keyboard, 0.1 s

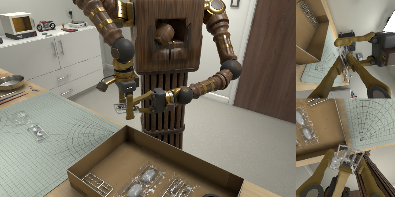R -77 394 621, -1 100 0, -42 -1 91, 63. L -58 389 635, -93 1 -37, 2 -100 -8, 5. Camera 538, 0 49 87, 100 0 0

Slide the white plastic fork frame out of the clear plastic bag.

R> d3 f2 s2 x8 L> f2 s4 x5
